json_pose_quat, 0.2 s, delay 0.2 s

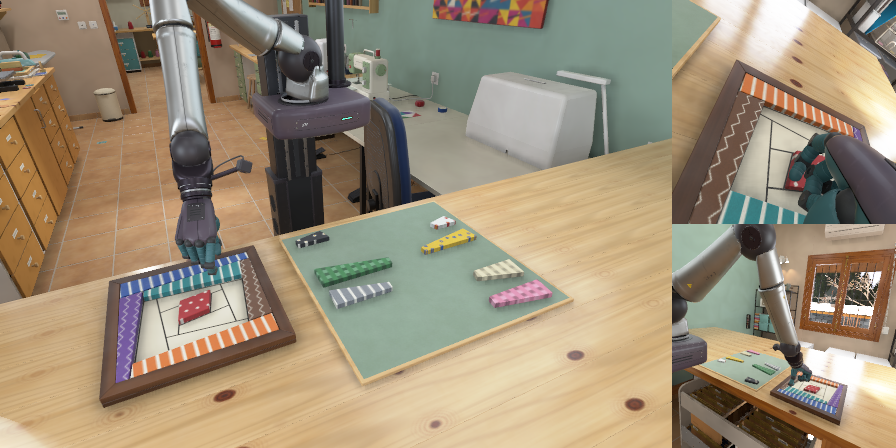R 425 -333 51, 1 6 -100, 96 -27 -1, 29, tips 16 16 107, 16 78 107, 6 43 73, -10 41 63, -22 40 57. Base. Camera 1134 -362 536, -79 33 -51, 40 92 -3
{"arm": {"position": [0.425, -0.333, 0.051], "rotation": [0.021, -0.796, -0.604, -0.020], "gripper": 0.029, "thumb": [0.016, 0.016, 0.107], "index": [0.016, 0.078, 0.107], "middle": [0.006, 0.043, 0.073], "ring": [-0.010, 0.041, 0.063], "little": [-0.022, 0.040, 0.057]}, "base": [0.000, 0.000, 0.000]}

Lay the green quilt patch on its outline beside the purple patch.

{"arm": {"position": [0.438, -0.304, 0.058], "rotation": [0.010, -0.899, -0.438, -0.019], "index": [0.017, 0.077, 0.108], "middle": [0.006, 0.043, 0.074], "ring": [-0.010, 0.041, 0.065], "little": [-0.021, 0.040, 0.059]}}
